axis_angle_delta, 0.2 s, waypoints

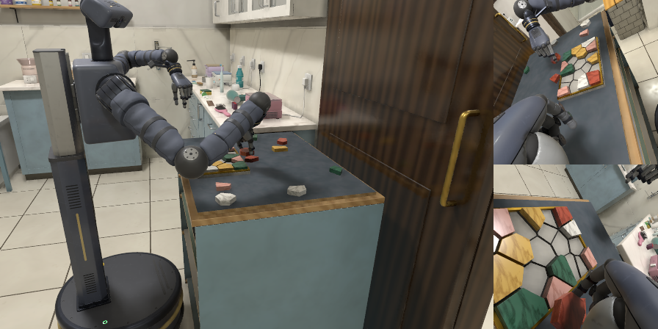R 487 -266 924, 21 6 -98, -23 97 1, 28, tips 15 16 124, 15 74 125, 6 45 63, -10 43 56, -22 41 51. L 360 165 1024, 0 0 -100, -22 97 0, 40, tips 15 -9 125, 15 -85 126, 7 -44 74, -10 -41 66, -21 -39 60. Base. Camera -26 -1372 1334, 40 84 -36, 91 -42 1

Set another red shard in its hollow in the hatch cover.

right position: -6.0 1.9 -2.0; rotation: 0.01 0.04 1.00 16.1; gripper: 1.3; thumb: 0.1 1.3 -0.2; index: 0.1 -1.2 -0.2; middle: 0.0 0.0 0.0; ring: 0.0 0.1 0.0; little: 0.1 -0.1 0.1
left position: -0.1 0.1 0.0; rotation: -0.19 -0.16 -0.97 0.5; gripper: 4.0; thumb: 0.0 0.2 0.0; index: 0.0 0.0 0.0; middle: 0.0 0.0 0.0; ring: 0.0 0.0 0.0; little: 0.0 0.0 0.0
base: 0.0 0.0 0.0
